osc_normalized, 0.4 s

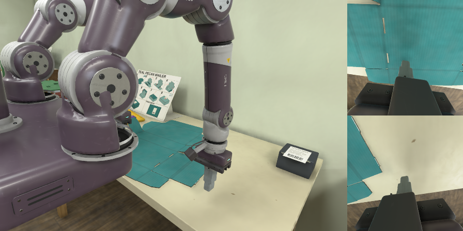R 365 -246 60, 1 0 -100, 1 -100 0, 0. L 364 209 58, 1 0 -100, 0 -100 0, 0. Base. Camera -113 -510 451, 71 63 -32, 67 -74 5

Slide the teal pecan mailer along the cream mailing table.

[-0.181, -0.058, -0.220, 0.000, 0.000, 0.000, 1.00, -0.180, 0.057, -0.222, -0.004, 0.003, -0.001, 1.00, 0.000, 0.000, 0.000]
